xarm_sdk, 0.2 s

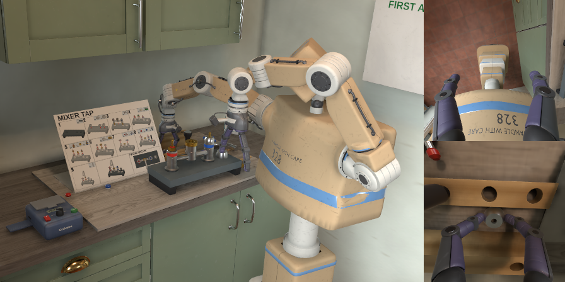R 175 -782 28, 0 0 -100, 97 23 0, 35, tips 0 -26 146, 0 25 146. L 284 -32 307, 0 0 -100, 0 -100 0, 126, tips 0 75 146, 0 -74 147. Base. Camera 994 1107 864, -45 -82 -35, -88 47 6
right.set_servo_cartesian([174.8, -782.5, 27.7, -179.7, 0.0, 103.1])
right.set_gripper_position(235)
right.move_thumb(0.0, -26.2, 145.8)
right.move_index(0.0, 25.2, 146.0)
left.set_servo_cartesian([283.7, -32.4, 306.6, -179.9, 0.1, 0.0])
left.set_gripper_position(850)
left.move_thumb(0.0, 74.6, 146.0)
left.move_index(0.0, -74.1, 146.5)
base.move(0.0, 0.0, 0.0)

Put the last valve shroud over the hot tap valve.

right.set_servo_cartesian([174.4, -782.9, 31.7, -179.8, 0.0, 103.1])
right.set_gripper_position(135)
right.move_thumb(0.0, -12.2, 141.7)
right.move_index(0.0, 6.7, 139.8)
left.set_servo_cartesian([283.5, -32.4, 306.7, -179.9, 0.1, 0.0])
base.move(-0.2, 0.0, 0.0)
